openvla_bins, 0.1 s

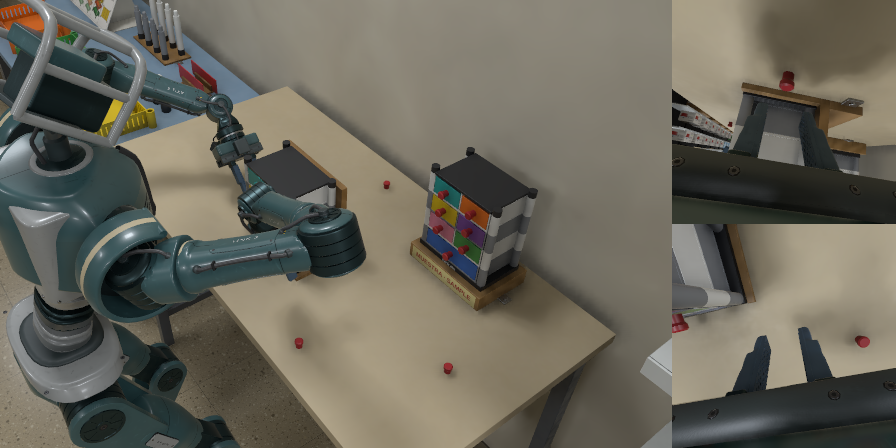R -103 92 1381, 18 63 75, 60 54 -59, 32. L -204 -94 1657, 40 92 2, 82 -37 44, 35. Base. Camera 1088, 2 -75 -66

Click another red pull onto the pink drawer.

139 133 125 119 120 137 73 128 128 128 128 128 128 82 128 128 128
